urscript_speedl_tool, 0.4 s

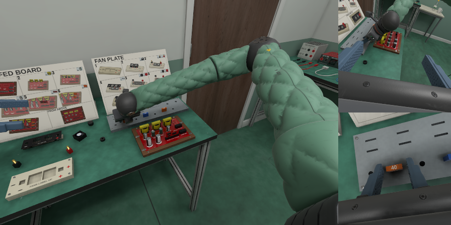R -211 506 633, -27 78 56, 90 0 44, 43. L -398 266 353, 84 27 48, 51 -4 -86, 110. Base. Camera 545, 0 59 80, 100 -1 0

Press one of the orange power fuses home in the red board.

speedl(in_tool([-0.006, 0.000, 0.007, 0.00, 0.00, 0.00]), a=5) # right
rq_move(156) # right
speedl(in_tool([0.000, 0.001, -0.001, 0.00, 0.00, 0.00]), a=5) # left
rq_move(0) # left
set_base([0.000, 0.000, 0.000])
